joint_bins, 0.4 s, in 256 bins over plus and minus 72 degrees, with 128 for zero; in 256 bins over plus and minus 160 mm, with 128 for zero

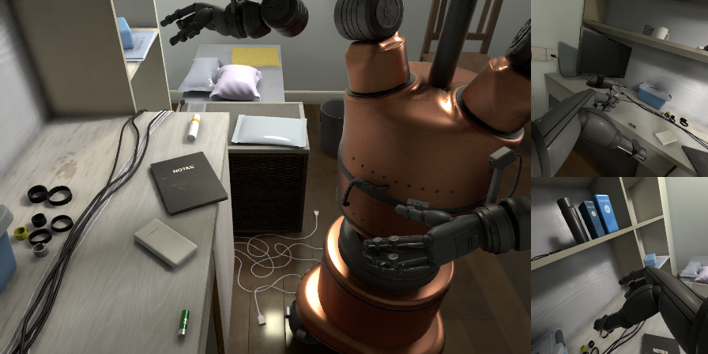R joints 25 8 16 143 66 -86 42, 363 -434 418, 75 -58 -33, -59 -80 7, 48, tips 13 -2 104, 13 80 105, 5 37 63, -9 34 56. L joints 3 44 -14 117 103 60 -92, 483 49 270, -10 -92 -37, -99 13 -3, 81, tips 13 10 103, 18 -89 104, 3 -89 105, -11 -90 102. Torso joints 190. Camera 909 109 680, -66 -40 -63, -53 85 1

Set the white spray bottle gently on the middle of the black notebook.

140 141 115 129 102 131 142 91 128 135 128 128 121 128 128 128 128 128 128 128 128 128 128 128 128 128 128 255 128 128 128 128 128 128 128 128 128 128 128 128 128
